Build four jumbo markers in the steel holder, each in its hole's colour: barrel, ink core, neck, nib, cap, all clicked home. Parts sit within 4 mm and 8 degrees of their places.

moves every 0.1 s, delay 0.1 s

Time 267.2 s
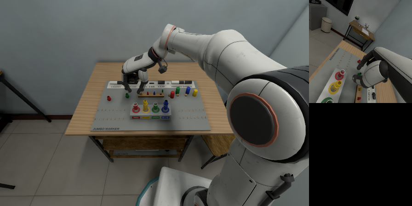C551 R470619369489599499402489514006t530543677i530590678m508551602r487547596l472548588e537534273

R456518513502508500500
R456519513502508500500
R457519513503508500500
R459519513503508500500
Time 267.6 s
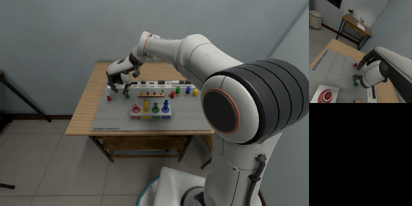C551 R453626374491600500403491524006t530543677i530590678m508551602r487547596l472548588e530538280

R465518510502507500500
R473515508502505500500
R483510505502503501500
R492506502501502501500
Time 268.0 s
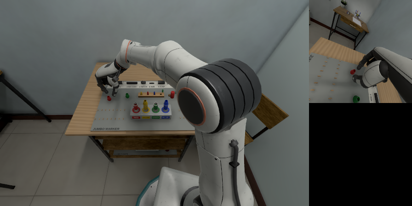C550 R437630385493600502406493534006t530543677i530590678m508551602r487547596l472548588e525538292

R497503501
hold
hold
R501499499
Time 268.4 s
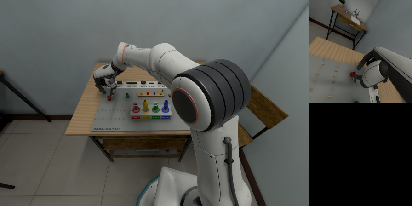C550 R434632386492600502407492536006t530543677i530590678m508551602r487547596l472548588e523539293

hold
hold
R499503498
R498507497500500501500
R499512496
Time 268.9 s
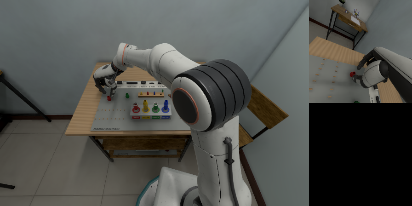C550 R434633386492600503407492536006t530543677i530590678m508551602r487547596l472548588e523539293

R500513497
R500511499
R500508499
R501504499
